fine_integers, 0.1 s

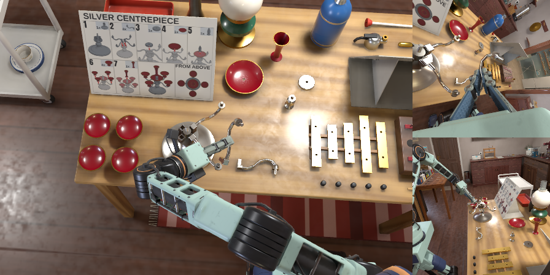R 395 302 231, 56 -64 -52, 14 -55 82, 6. Base. Camera -19 340 1381, 35 1 -94, 5 -100 1
39522,30218,23073,21185,4980,5665,618,0,0,0

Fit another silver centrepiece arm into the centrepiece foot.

41216,32447,23418,20094,6621,5256,614,5,16,0
